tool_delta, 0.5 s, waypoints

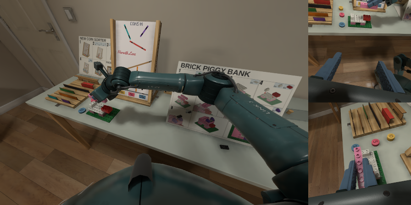R -264 301 367, -75 60 29, 36 1 93, 14. L -487 217 74, 44 64 63, 82 1 -57, 73. Base. Head -5 43. Camera 440, 0 68 73, 100 0 0

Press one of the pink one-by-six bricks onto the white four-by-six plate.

R492485560499500500486 L500500500 B500500500
